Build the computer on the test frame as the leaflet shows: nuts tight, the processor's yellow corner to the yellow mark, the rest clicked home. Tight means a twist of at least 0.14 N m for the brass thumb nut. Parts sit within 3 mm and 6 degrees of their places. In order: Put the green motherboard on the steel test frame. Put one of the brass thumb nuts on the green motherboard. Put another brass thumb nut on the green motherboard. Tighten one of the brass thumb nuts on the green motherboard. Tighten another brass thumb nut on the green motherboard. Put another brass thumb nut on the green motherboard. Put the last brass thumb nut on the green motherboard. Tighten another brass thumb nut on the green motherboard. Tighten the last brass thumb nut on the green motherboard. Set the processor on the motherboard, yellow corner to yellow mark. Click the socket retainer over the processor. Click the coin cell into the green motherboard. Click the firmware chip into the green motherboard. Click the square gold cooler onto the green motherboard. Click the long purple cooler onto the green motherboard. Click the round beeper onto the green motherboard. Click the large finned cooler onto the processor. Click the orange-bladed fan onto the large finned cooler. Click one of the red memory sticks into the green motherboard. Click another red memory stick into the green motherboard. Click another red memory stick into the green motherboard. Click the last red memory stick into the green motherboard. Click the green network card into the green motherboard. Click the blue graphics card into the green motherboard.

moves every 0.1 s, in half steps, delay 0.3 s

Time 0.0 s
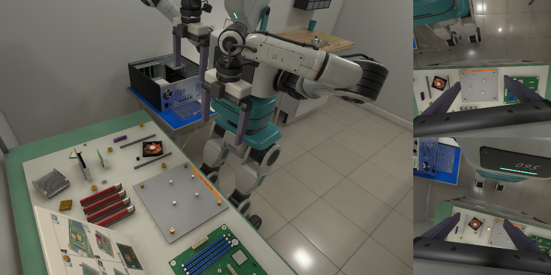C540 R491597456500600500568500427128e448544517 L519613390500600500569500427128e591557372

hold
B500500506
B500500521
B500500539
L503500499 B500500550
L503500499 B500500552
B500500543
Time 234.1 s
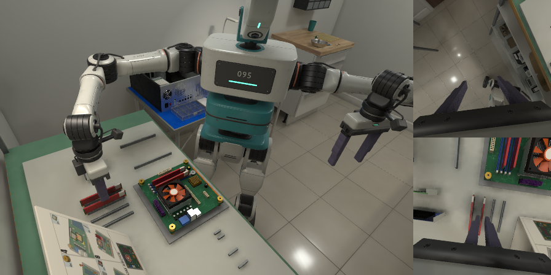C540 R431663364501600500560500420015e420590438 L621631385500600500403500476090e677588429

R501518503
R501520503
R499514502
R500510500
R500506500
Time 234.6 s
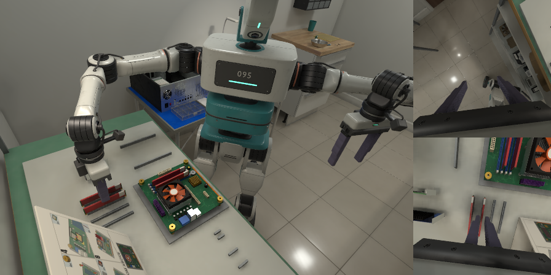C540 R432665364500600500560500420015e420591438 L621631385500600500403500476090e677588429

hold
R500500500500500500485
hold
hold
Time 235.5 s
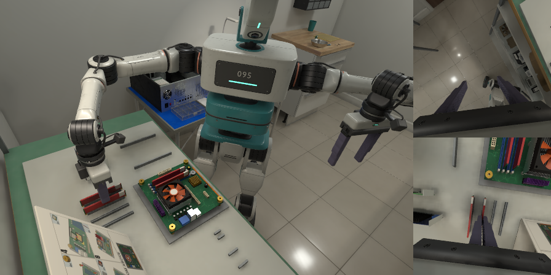C540 R432667364500600500560500420003e420592438 L621631385500600500403500476090e677588429

R500492500
R500482500
R500466500
R503456503
R525454512
R549454524
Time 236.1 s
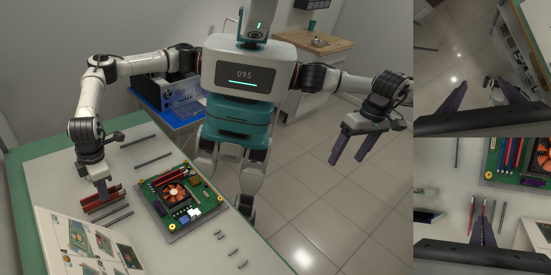C540 R432663364500600500560500420003e420590439 L621631385500600500403500476090e677588429

R567456531
R576458535e499474508
R582464537e500476504
R586472539
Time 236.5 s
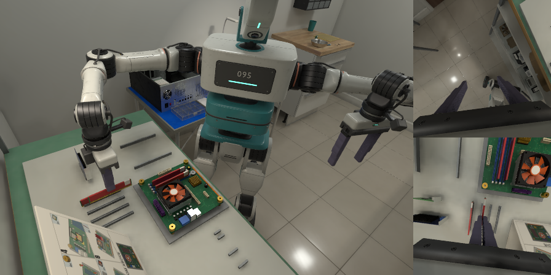C540 R441653369499600499560500420003e419587441 L621631385500600500403500476090e677588429

R589484540
R589496542
R589504542
R586514539
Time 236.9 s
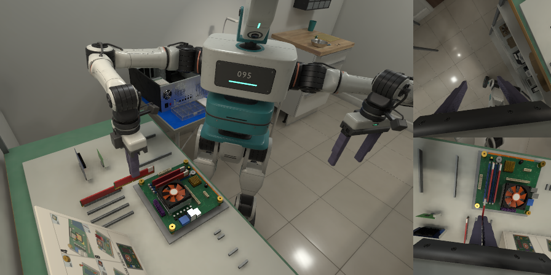C540 R460647377499600499560500420003e419583441 L621631385500600500403500476090e677589428

R571534533501498498500
R551550523
R527546513
R509530504
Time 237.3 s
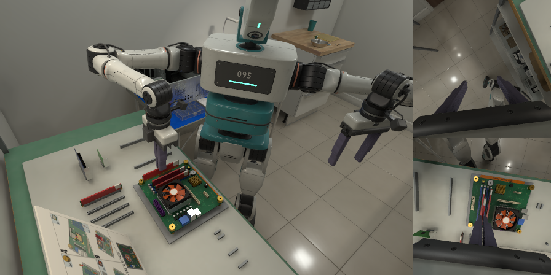C540 R478650386499600499560500420003e422583436 L621631385500600500403500476090e677589428

R500516500
hold
hold
hold
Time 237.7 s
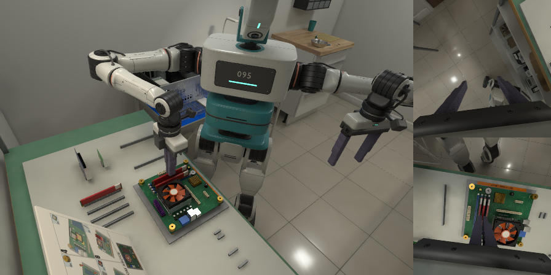C540 R481658387500600500561500420003e423587435 L620631385500600500403500476090e677589428

hold
R501500498497502501500
R499502497493502501500
R499508497
R500512500e500500500
R502510501e500494500
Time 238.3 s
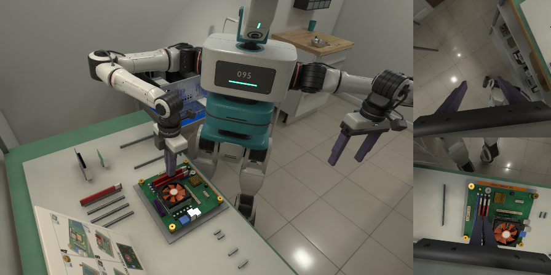C540 R481658387499600497560498420003e422587435 L621631385500600500403500476090e677589428

R504504501e500496500
R502502501501500498500
R500502500504500495500
hold
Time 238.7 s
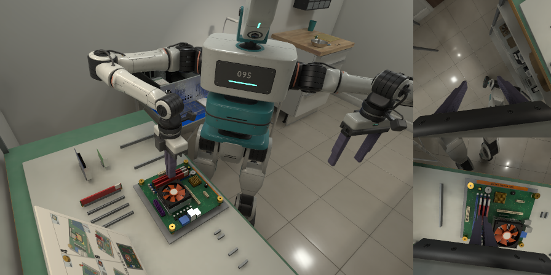C540 R481660387499600496560498420003e422586435 L621631385500600500403500476090e677589429

R500500500
R500500500
hold
hold
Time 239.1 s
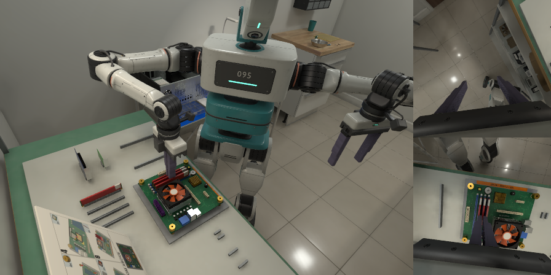C540 R481660387501600498560498420003e422587435 L621631385500600500403500476090e677588429

R500500500500500500510
R500500500500500500507
hold
hold
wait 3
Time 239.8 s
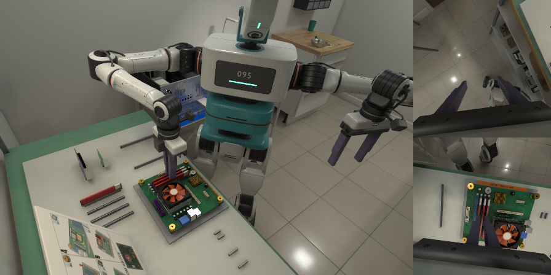C540 R481660387501600498560498420010e422587435 L621631385500600500403500476090e677588429

hold
R500496500
R497490501
R493492506502500501500
R490498513504500501500
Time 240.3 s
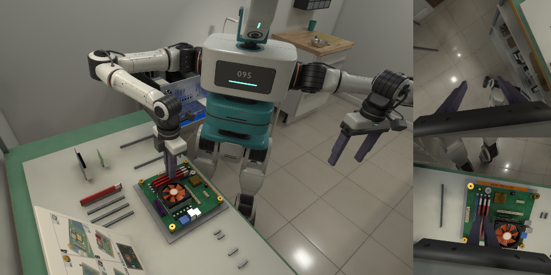C540 R481660387501600498560498420010e422587435 L621631385500600500403500476090e677588429

R492504510
R497508503
R499514502
R499518502
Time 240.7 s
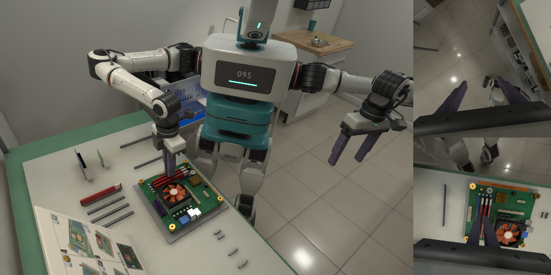C540 R480659388501600500560499420010e421586436 L621631385500600500403500476090e677588429

R499524502
R499532504
R498532506504500501500
hold
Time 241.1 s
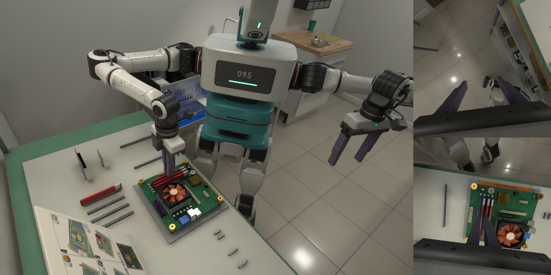C540 R480660389501600499560499420010e421587437 L621631386500600500403500476090e677588429

hold
R498498506
R492470503
R464458488
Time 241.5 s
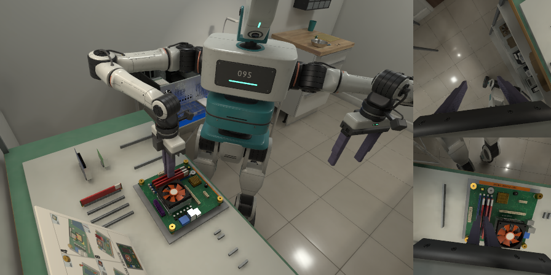C540 R480660388501600498560498420010e421587437 L621631386500600499403500476090e677588429

R430468476499500502504
R407488469
R398498465
R394506464
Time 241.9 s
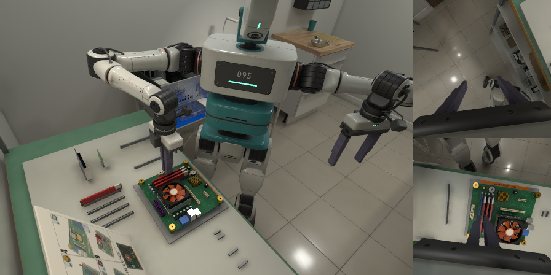C540 R476655388500600500560500420010e420586438 L621631385500600500403500476090e677589428

R394512464e490504520
R395516466e495500513
R398516465
R406518466
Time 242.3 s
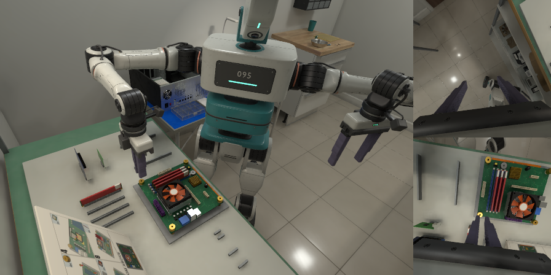C540 R452655380500600500560500420014e416587446 L621631385500600500403500476090e677588429

R419522471
R452524485
R485524494
R499516497
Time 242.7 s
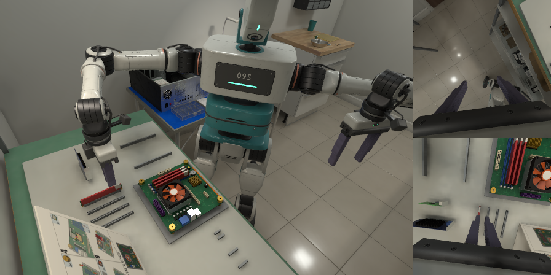C540 R430659373500600500560500420014e416589446 L620631385500600500403500476090e677589428

hold
R502502501
hold
hold
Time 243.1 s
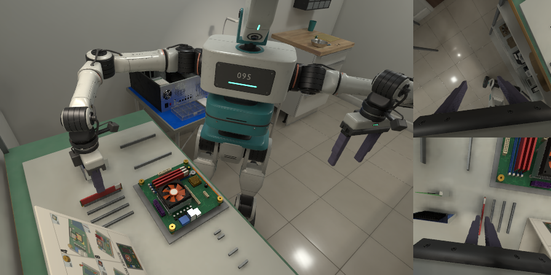C540 R426663371500600500560500420014e416590446 L621631385500600500403500476090e677589428

hold
R499510502
R501518503501500498500
R501520503
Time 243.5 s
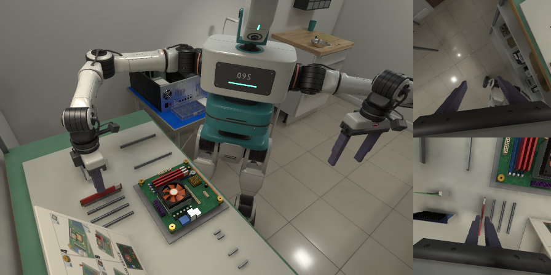C540 R426663371500600500560500420014e416590446 L621631385500600500403500476090e677589428

R500514500
R500508500
R500506500
hold
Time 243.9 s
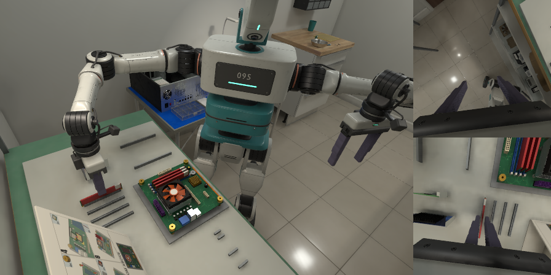C540 R426666372500600500560500420014e416591446 L620631385500600500403500476090e677589428

hold
R501500498500500500486
hold
hold
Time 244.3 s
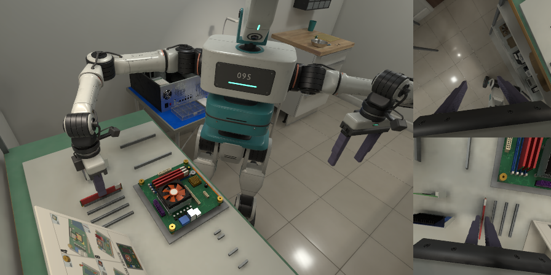C540 R426667372500600500560500420014e416592446 L621631385500600500403500476090e677589428

hold
hold
hold
hold
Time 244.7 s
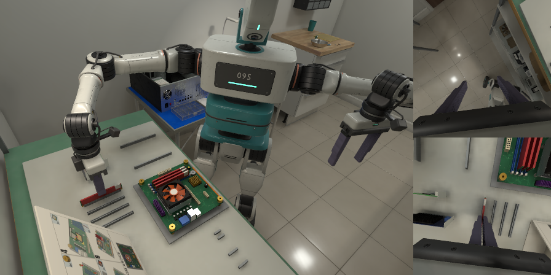C540 R426667372500600500560500420003e416592445 L621631385500600500403500476090e677589428

hold
R500490500
R499480502
R499466502
R506458502
R527458509
R550462520
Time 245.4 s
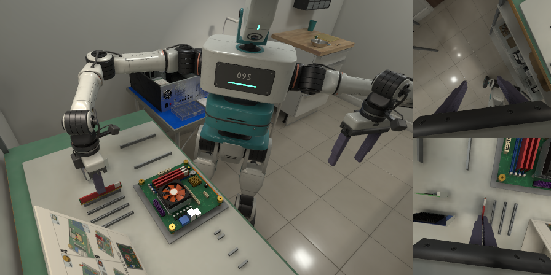C540 R426663372500600500560500420003e416590446 L621631385500600500403500476090e677589428

R567462527
R576464531
R582474533
R586488533
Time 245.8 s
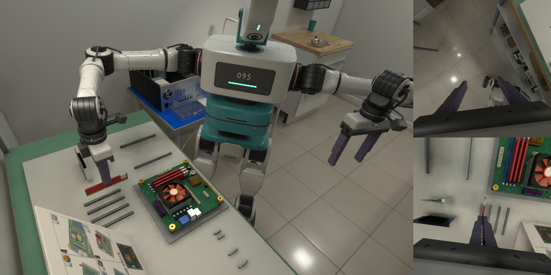C540 R436654375500600500560500420003e415587448 L621631385500600500403500476090e677589428

R586498533e506488490
R587502535
R587504535
R585508534
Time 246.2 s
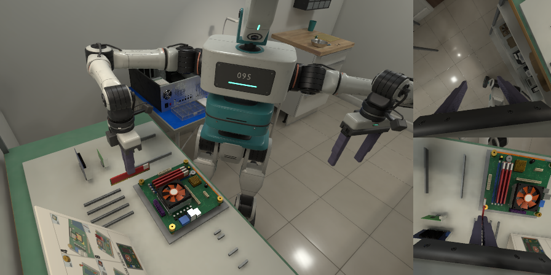C540 R454651382500600500560500420003e416585447 L620631385500600500403500476090e677589428

R577516529
R564522524
R537526515
R513524505
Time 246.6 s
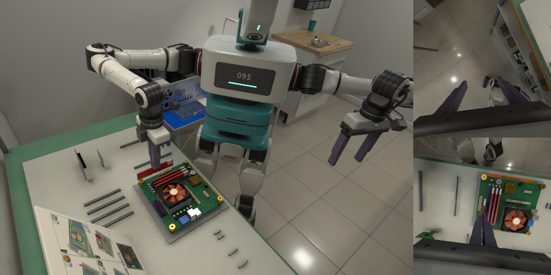C540 R472653390500600500560500420003e418584442 L621631385500600500403500476090e677589428

R500514500
R500506500
hold
hold
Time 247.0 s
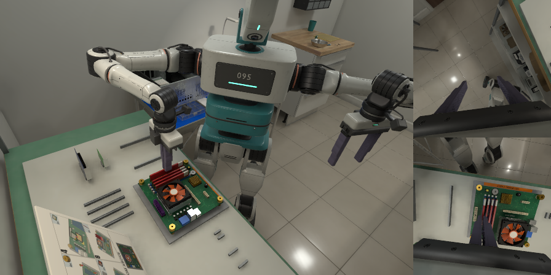C540 R477657392500600500560500420003e420586440 L620631385500600500403500476090e677589428

hold
R500502500497500501500
R500506500494500504500
R500510500
R500514500
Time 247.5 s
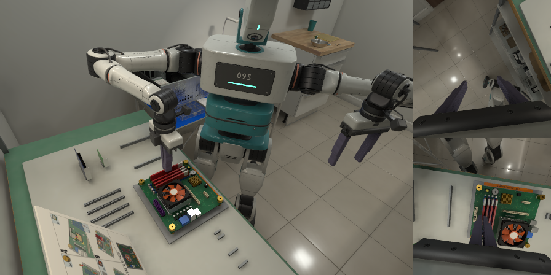C540 R477658392500600500560500420003e420586440 L621631385500600500403500476090e677590428

R500510500
R504504501
R504502501501500498500
R500502500502500494500
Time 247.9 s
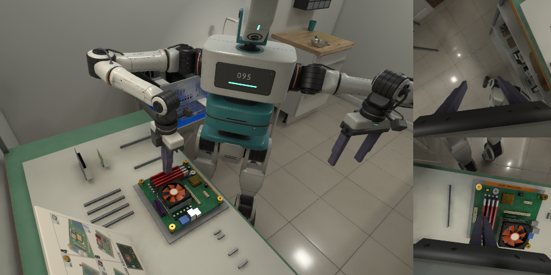C540 R477660392498600498560499420003e419587440 L621631385500600500403500476090e677590428

hold
R500502500
R500502500
hold
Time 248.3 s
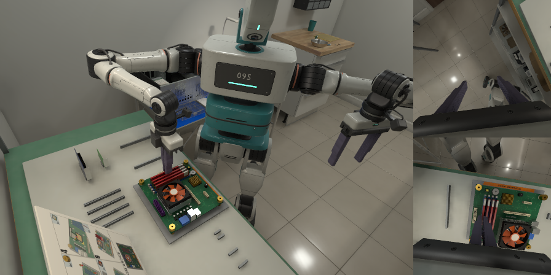C540 R478660392501600499560498420003e419588440 L620631385500600500403500476090e677590428

hold
R500502500500500500510
R500502500500500500507
hold
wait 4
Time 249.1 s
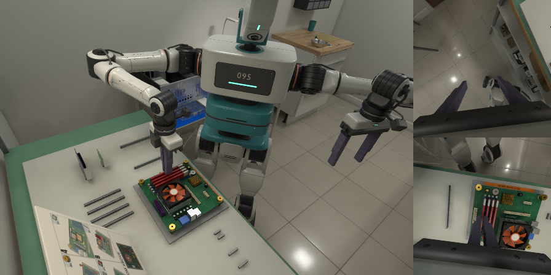C540 R477660392501600499560498420010e419588440 L621631385500600500403500476090e677590428

hold
R500496500
R500490500
R493492506502500501500
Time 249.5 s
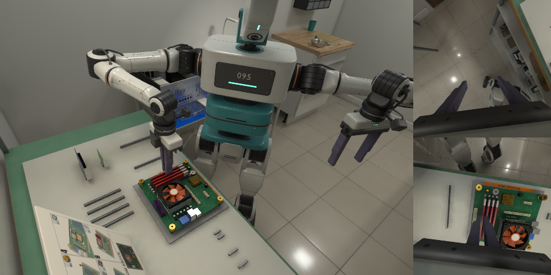C540 R477660392501600499560498420010e419588440 L621631385500600500403500476090e677590428

R488498513504500501500
R491504511
R496508505
R499514502
